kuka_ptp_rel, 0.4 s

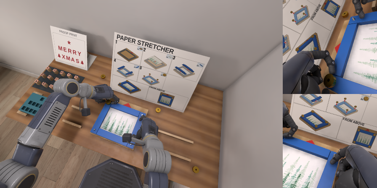R joints -9 -12 -4 100 14 -47 16, 408 -59 847, 1 43 -90, 100 -3 0, 44, tips 17 7 124, 15 89 124, 6 43 74, -10 40 66, -22 39 59. L joints 1 10 -1 83 27 -67 -50, 482 124 834, 0 0 -100, -71 70 0, 10, tips 3 -30 106, 31 -64 108, 6 -45 69, -10 -42 61, -21 -40 56. Torso joints 686. Base. Camera 261 -104 1470, 45 12 -88, 33 -94 4

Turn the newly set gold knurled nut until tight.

R: GRIP(42.1)
R: SET_thumb({thumb_x 0.0, thumb_y -1.4, thumb_z -0.1})
L: GRIP(14.2)
L: SET_thumb({thumb_x 13.4, thumb_y 0.5, thumb_z -0.3})
L: SET_index({index_x -11.4, index_y -0.8, index_z -0.4})
